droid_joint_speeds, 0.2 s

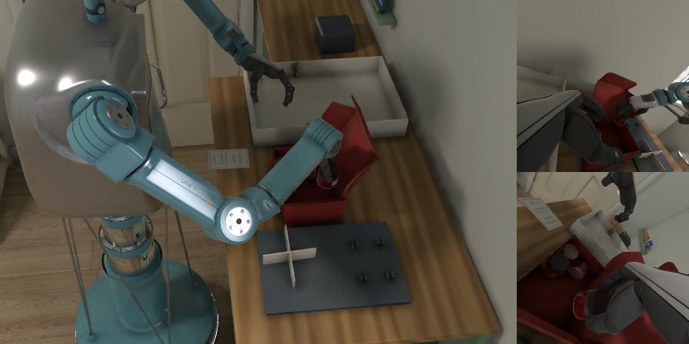R joints 47 16 -46 81 53 -68 -44, 533 -50 930, 23 -8 -97, 19 98 -4, 46, tips 15 15 124, 21 76 125, 4 76 125. L joints 58 69 -91 115 21 4 122, 416 143 1006, -8 -92 -38, -99 3 13, 66, tips 15 -6 125, 21 -87 125, 4 -87 125. Torso joints 390. Base. Camera 205 -1073 2049, 10 68 -73, 99 -13 1

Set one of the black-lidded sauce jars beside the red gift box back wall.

[-0.15, -0.01, -0.02, 0.05, -0.26, 0.20, 0.20, 0.68, 0.000, 0.000, 0.000, 0.000, 0.000, 0.000, 0.000, 0.000, 0.000, 0.00, 0.00, 0.00, 0.00, 0.00, 0.00, 0.00, 0.31, 0.000, 0.000, 0.000, 0.000, 0.000, 0.000, 0.000, 0.000, 0.000, 0.000, 0.000, 0.000, 0.00]
